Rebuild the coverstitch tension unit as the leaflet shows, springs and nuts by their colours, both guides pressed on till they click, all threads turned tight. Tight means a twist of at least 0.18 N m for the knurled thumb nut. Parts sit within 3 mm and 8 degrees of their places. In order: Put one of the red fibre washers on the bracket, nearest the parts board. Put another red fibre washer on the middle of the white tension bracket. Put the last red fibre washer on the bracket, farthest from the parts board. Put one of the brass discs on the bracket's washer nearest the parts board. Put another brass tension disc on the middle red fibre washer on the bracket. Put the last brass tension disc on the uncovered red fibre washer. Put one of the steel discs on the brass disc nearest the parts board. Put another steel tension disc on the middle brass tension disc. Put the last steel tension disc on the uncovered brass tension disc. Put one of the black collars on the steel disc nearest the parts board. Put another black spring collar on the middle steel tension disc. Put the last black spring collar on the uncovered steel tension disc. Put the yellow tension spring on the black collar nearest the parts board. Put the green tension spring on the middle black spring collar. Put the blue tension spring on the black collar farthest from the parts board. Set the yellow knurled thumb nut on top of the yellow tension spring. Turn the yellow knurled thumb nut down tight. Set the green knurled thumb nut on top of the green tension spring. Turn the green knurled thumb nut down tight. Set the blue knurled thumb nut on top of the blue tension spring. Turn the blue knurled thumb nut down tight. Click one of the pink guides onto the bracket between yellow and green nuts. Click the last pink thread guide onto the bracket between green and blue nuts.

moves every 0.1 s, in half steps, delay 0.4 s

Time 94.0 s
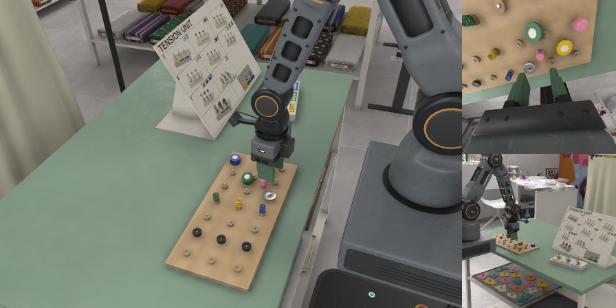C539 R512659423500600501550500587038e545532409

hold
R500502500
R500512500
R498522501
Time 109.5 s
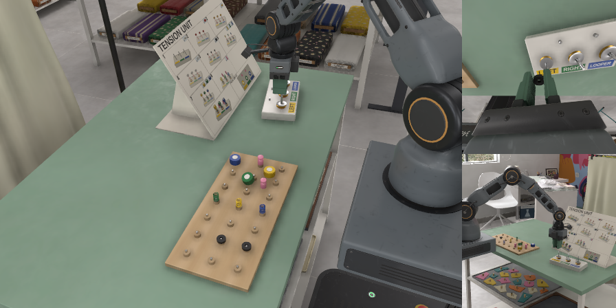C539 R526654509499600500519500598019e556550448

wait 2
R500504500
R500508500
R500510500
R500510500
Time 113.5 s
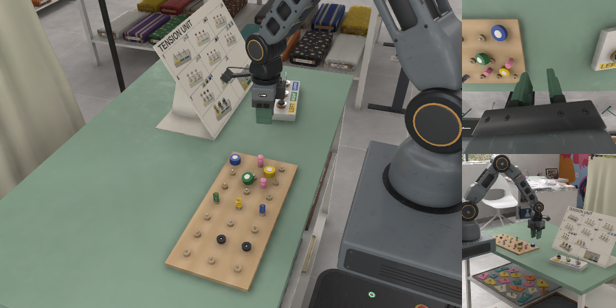C539 R511649467499600500519500598029e551535426

R462508398
R461510396
R461512396
R464514397
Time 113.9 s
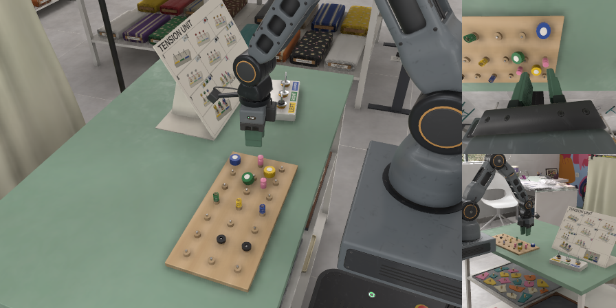C539 R503650442499600500519500598029e548533416

R464516397
R462520398
R461524401
R464532406
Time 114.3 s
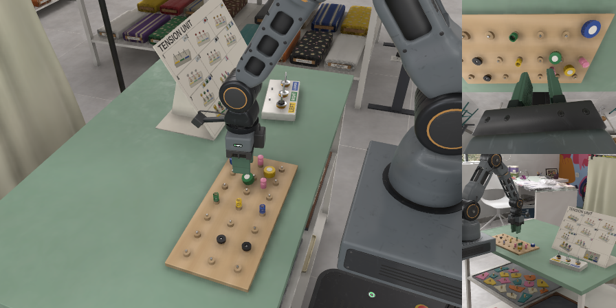C539 R496652421499600500520500598029e543533406

R469540417
R478542444
R488538472
R494524492
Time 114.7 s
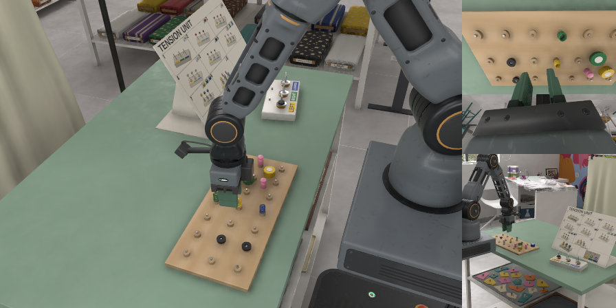C539 R489656399499600500519500598029e537536396

R497510499
hold
hold
R500508500
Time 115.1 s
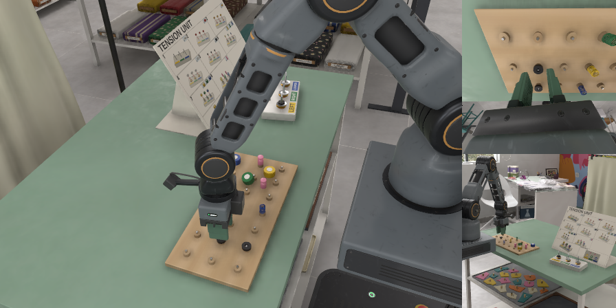C539 R484664387499600500520500598029e530542390

R500516500
R500520500
R500520500
R501516502
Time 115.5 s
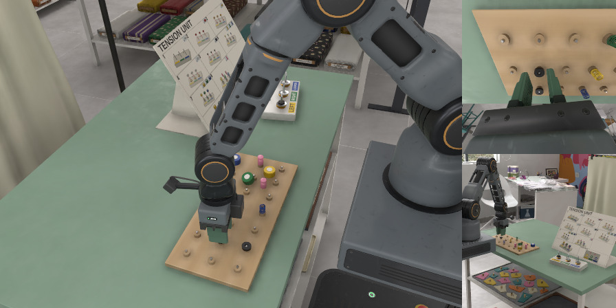C539 R484665387499600499519501598029e529543390

R501512502
R500506500
hold
hold
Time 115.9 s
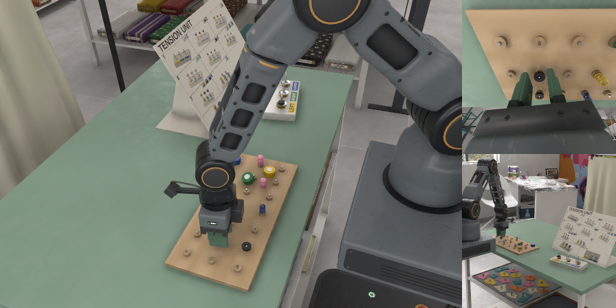C539 R484669387499600499519501598029e526545390

R500500500501500502484
hold
hold
hold
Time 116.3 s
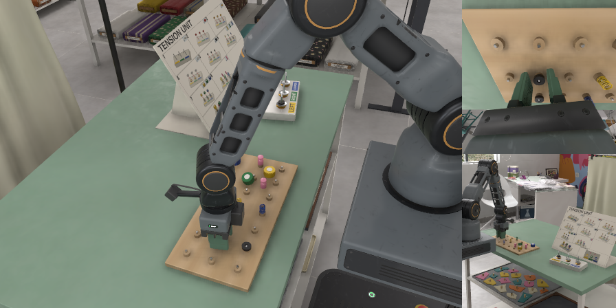C539 R484671387499600499519501598029e525546390

hold
hold
R501496502
R502478504
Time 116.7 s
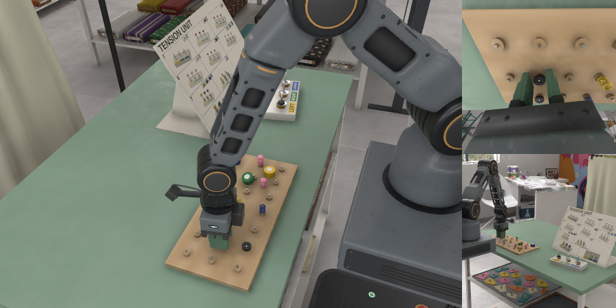C539 R484671387498600500520501598021e526546390

R505458513
R512448541
R522450570
R529460588
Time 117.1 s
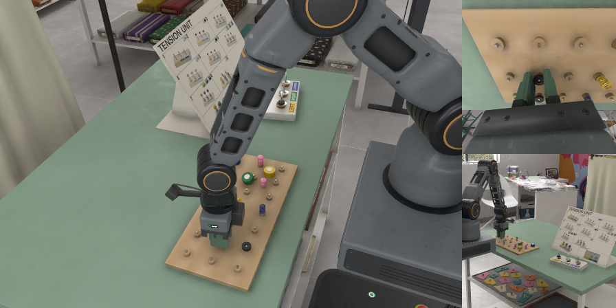C539 R484670387498600500519501598019e526546390

R535468597
R535476601
R533480602
R533486602
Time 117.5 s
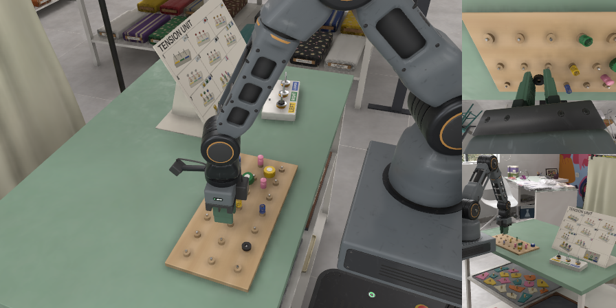C539 R486661395498600499519501598019e533539394

R533488602501500497500
R533488602
R534490604
R534492604
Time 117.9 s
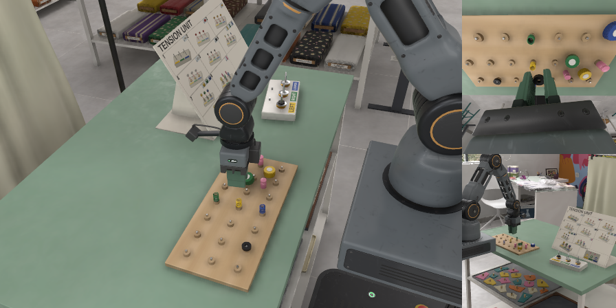C539 R494655418498600499519501598019e540535404

R534494604
R532494605
R534496604
R534496604
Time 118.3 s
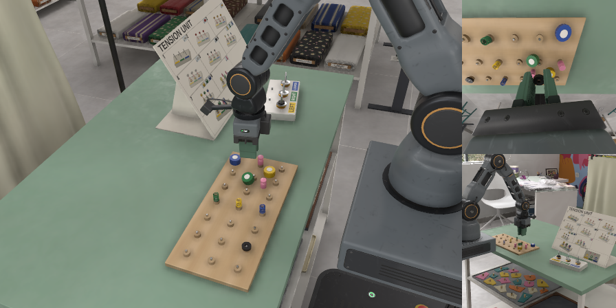C539 R501653439499600499519501598019e545534414

R534498604
R532498605
R532500605
R534500604
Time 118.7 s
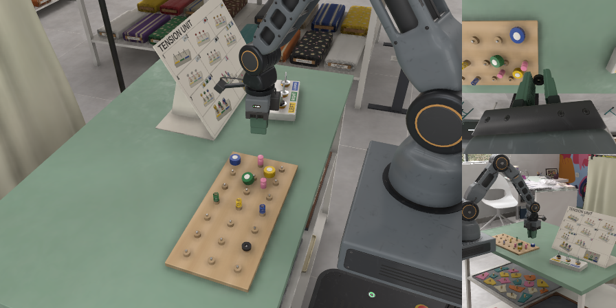C539 R508651461499600499519501598019e549535424

R534502604
R534502604
R532504605
R532504605
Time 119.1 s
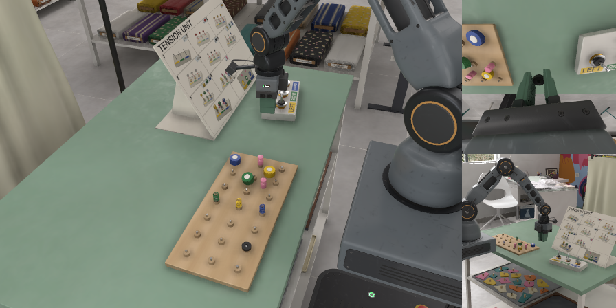C539 R515651482499600499519501598019e552540434

R533506602
R533510597
R530514590
R520518566
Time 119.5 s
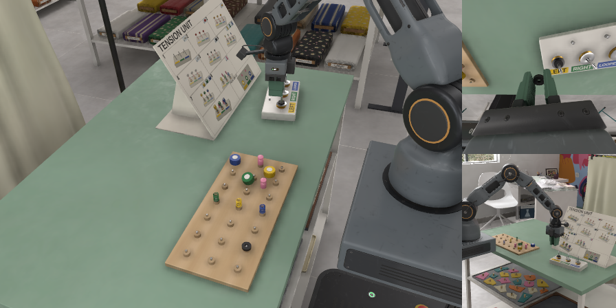C539 R522651504499600500519501598019e555547445

R513518538
R505512515
hold
R498502501
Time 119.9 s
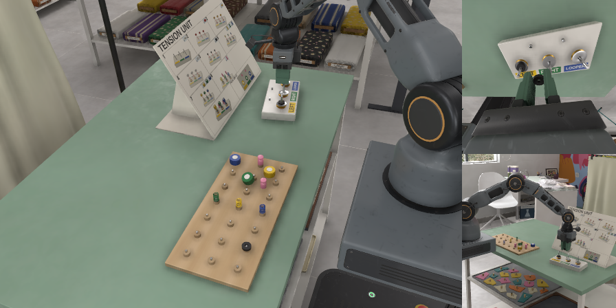C539 R529653523499600500519501598019e558559455

hold
hold
R499502498
R499504498
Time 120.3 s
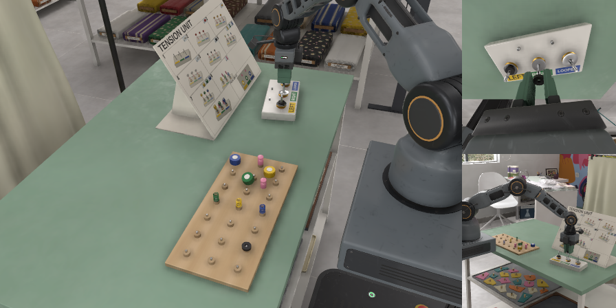C539 R530655527499600500519500598019e558564459

R500508500
R500510500
R500510500
R500508500
R500506500
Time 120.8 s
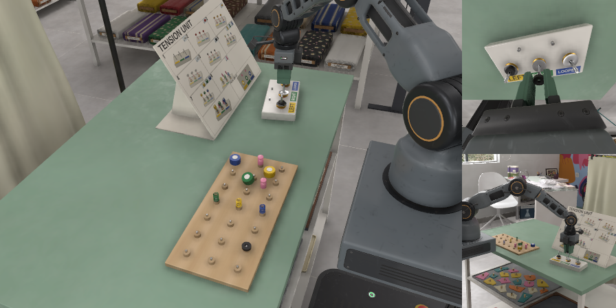C539 R530656527499600500519500598019e558564459

hold
hold
hold
R500510500
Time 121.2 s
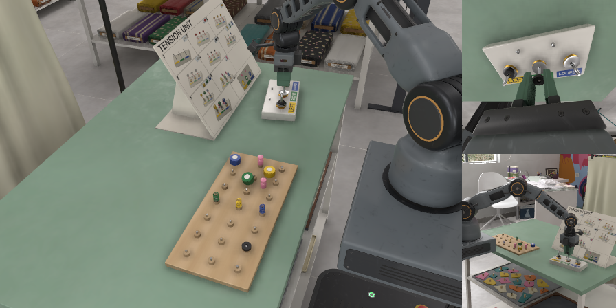C539 R530658527499600500519500598019e558565459

R500520500
R500530500
R500530500
R500526500
R498518501500500500510
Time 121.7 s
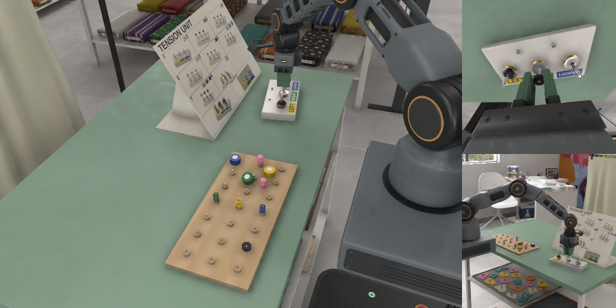C539 R530659527499600500519500598019e558566459

hold
hold
hold
hold
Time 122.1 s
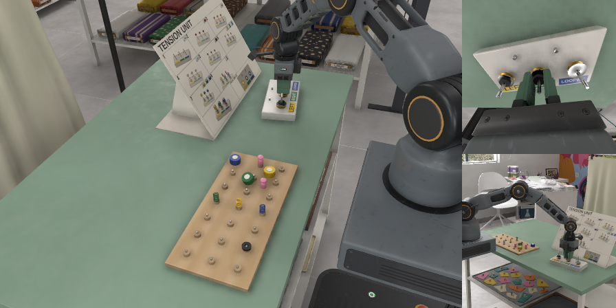C539 R530665527499600500519500598019e557569461

hold
R502494499
R502466499
R500438496
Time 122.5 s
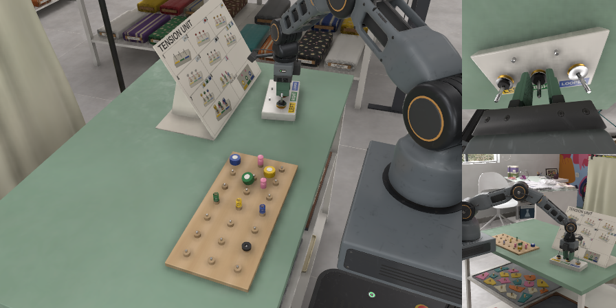C539 R530666527499600500519500598029e557570461

R494426474
R486436446
R481458418
R476480398
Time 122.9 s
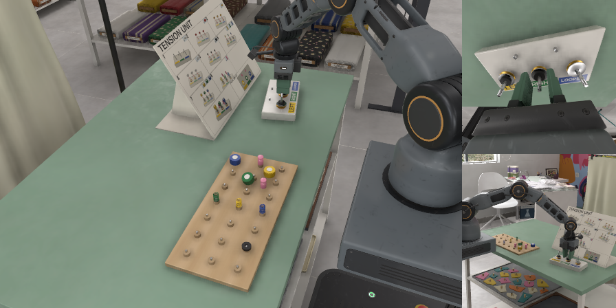C539 R530662527499600500519500598029e557568460

R475492387
R475494387
R475496387
R473498388
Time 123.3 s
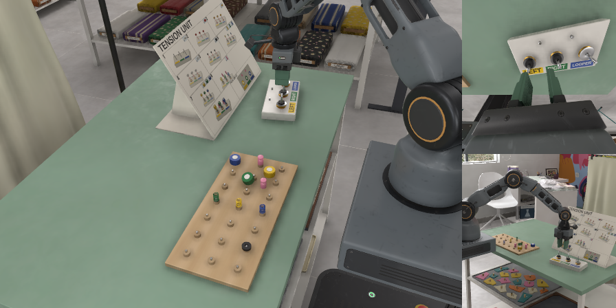C539 R527650514499600500519500598029e558554452

R473500388
R475500387
R475500387
R476500389
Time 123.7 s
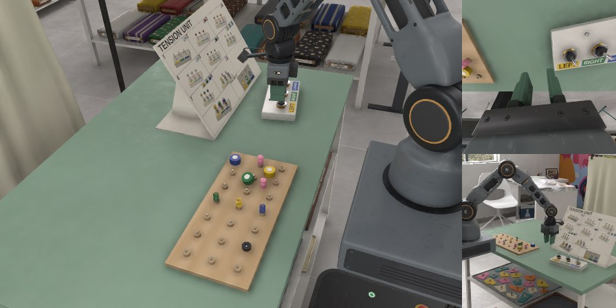C539 R522649491499600500519500598029e556542440

R474502390
R474504390498498501500
R473506388
R473506388
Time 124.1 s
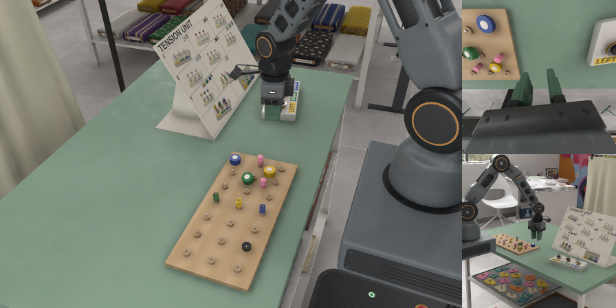C539 R517649470499600500519500598029e554535428

R474506390
R474508390
R474510390
R473512388
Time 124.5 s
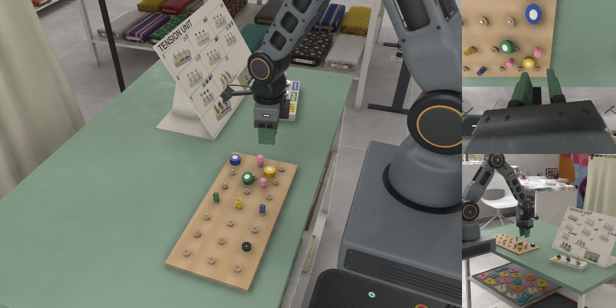C539 R511650444499600500519500598029e552531418

R473514388
R474516390
R472518391
R473522393
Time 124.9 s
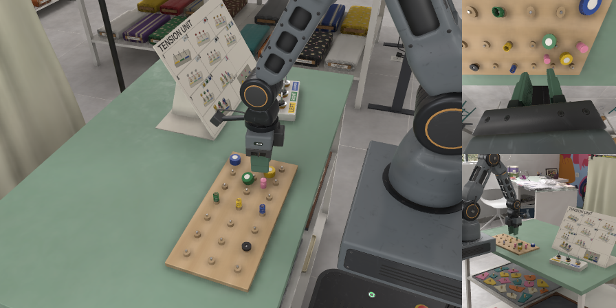C539 R506652421499600500519500598029e549530408

R474532399
R477540409
R484542437
R490538467
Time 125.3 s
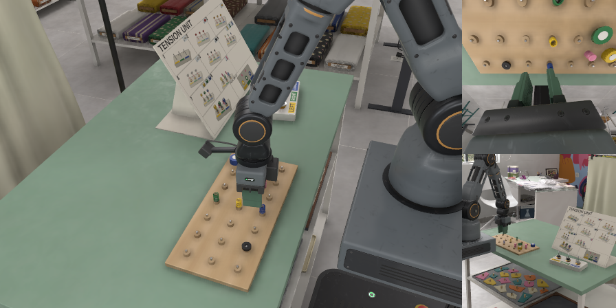C539 R501655398499600500519500598029e544531397

R496524491
R498510496
hold
hold
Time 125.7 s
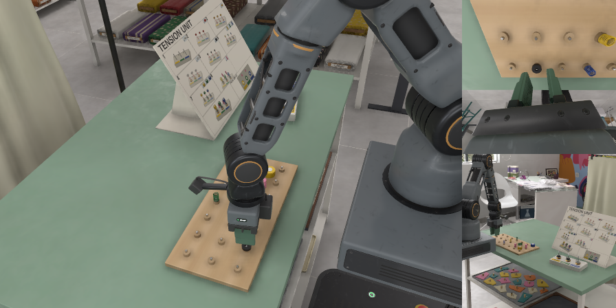C539 R497663382499600500519500598029e536537388

R498508501
R501514502
R501518502
R500518500
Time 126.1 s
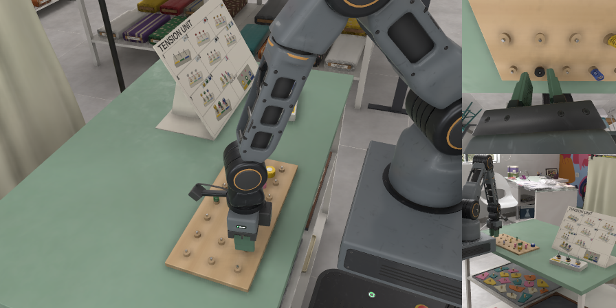C539 R497665381499600499519501598029e534539387

R500516500
R500512500
R500508500
R500502500
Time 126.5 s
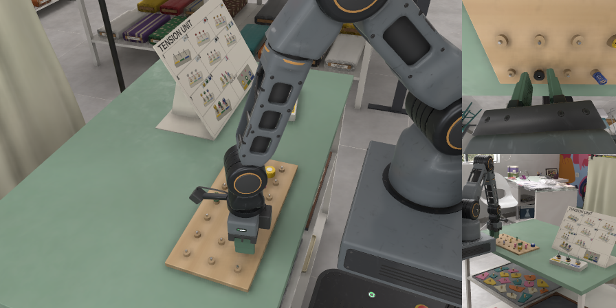C539 R497668382499600499519501598029e532540387

hold
R500500500500500500484
R500500500
hold
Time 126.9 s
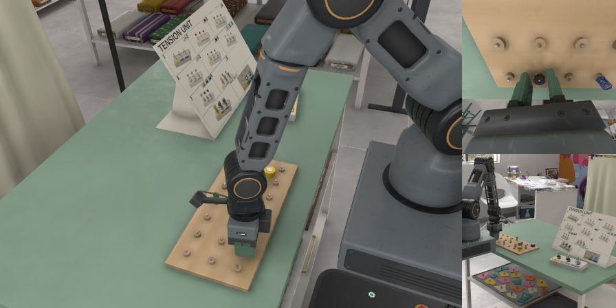C539 R497671382499600499519501598029e530542386

hold
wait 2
R501496502
R501478506
R504456516
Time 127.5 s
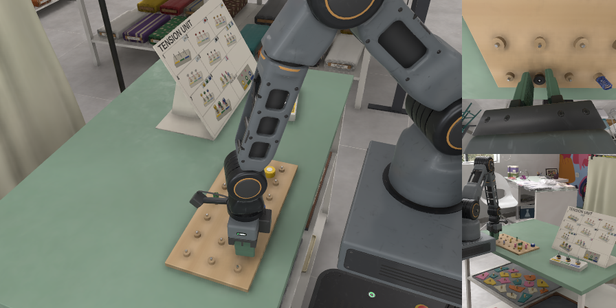C539 R497671382499600499519501598020e530542386

R511448544
R518452576
R523462598
R523472605502500499500
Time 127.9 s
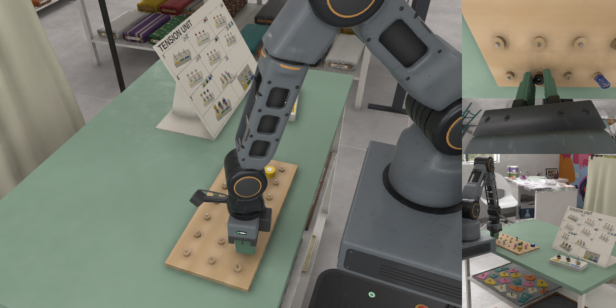C539 R497669382499600499519501598019e531541387

R524478606
R524482606
R525486608
R524488609
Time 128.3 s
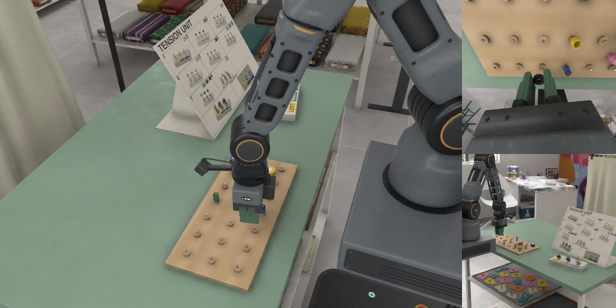C539 R500659396499600499519502598019e540534395

R524488609
R524490609
R524492611
R524494611
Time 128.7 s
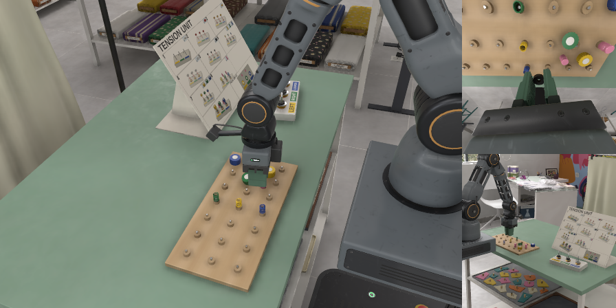C539 R505655418499600499519501598019e546531406

R524494611
R524496611
R524496611
R524498611
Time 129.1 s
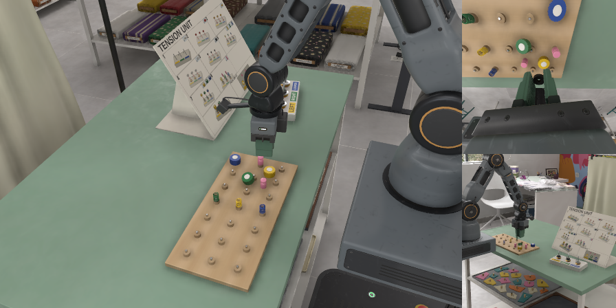C539 R510653441499600499519501598019e550532416

R524498611
R524500611
R524500611
R524500611500502500500
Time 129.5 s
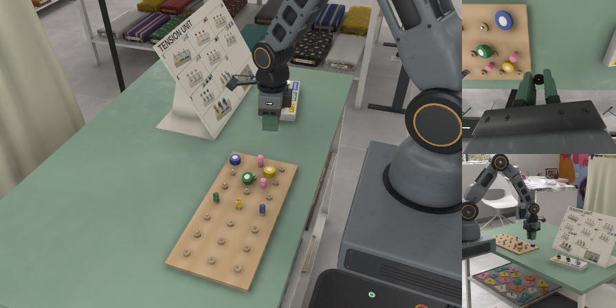C539 R515651464499600499519501598019e553535426

R524500611
R524502609
R524504609
R524504611
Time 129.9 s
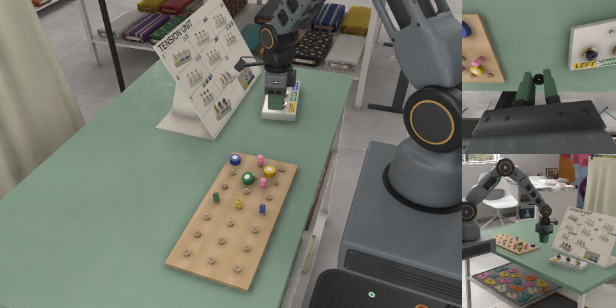C539 R520651486499600500518501598019e555541437

R524506611
R524508609
R523510605
R522512597
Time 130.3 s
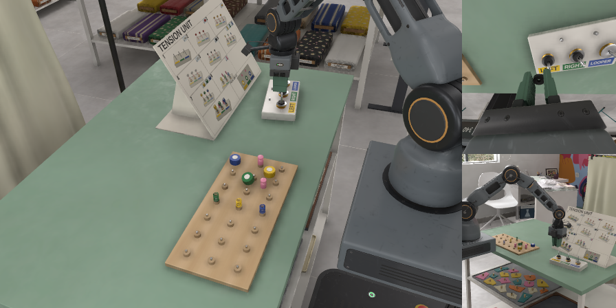C539 R526651509499600499519501598019e557550449

R515518571
R508522543
R503514519
hold
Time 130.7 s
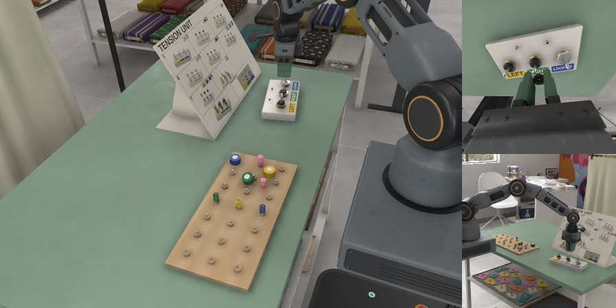C539 R531652532499600499519501598019e559567460

R498500501
hold
hold
R500502500
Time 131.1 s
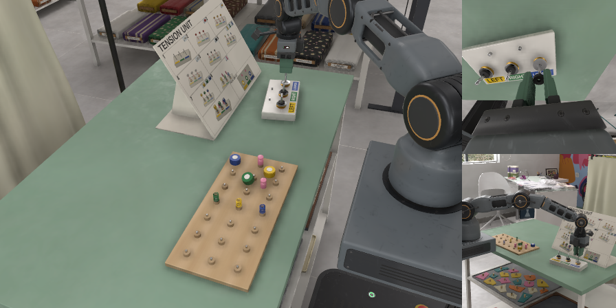C539 R533656542499600499519501598019e560581466

R498506501503500501500
R498508501
R500508500
R500510500
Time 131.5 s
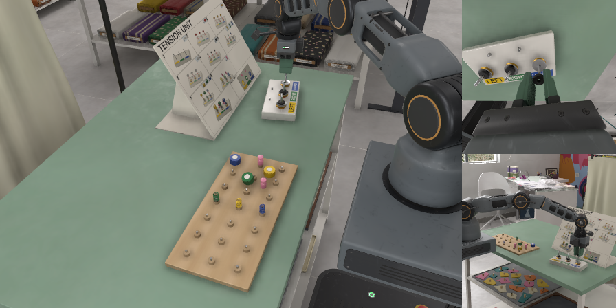C539 R533656542499600500519501598019e560581466

R500512500
hold
hold
hold
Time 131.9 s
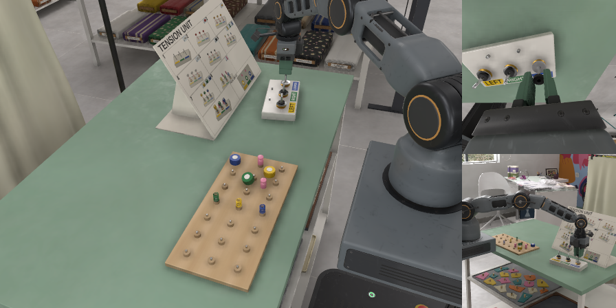C539 R533657542498600501519499598019e560581466

hold
hold
R498510501
R498522501
